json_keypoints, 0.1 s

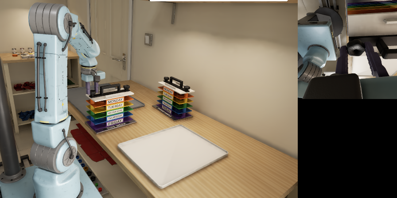R 292 267 192, -1 0 -100, 98 20 -1, 31. Base. Camera -80 -673 546, 57 74 -36, 81 -59 6
{"arm": {"points": [292.5, 267.3, 312.4, 266.7, 262.5, 192.5, 316.7, 272.5, 192.2]}, "base": [0.0, 0.0, 0.000]}

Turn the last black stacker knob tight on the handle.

{"arm": {"points": [293.6, 274.0, 312.4, 281.7, 276.2, 192.5, 302.4, 271.6, 192.2]}, "base": [0.0, 0.1, 0.000]}
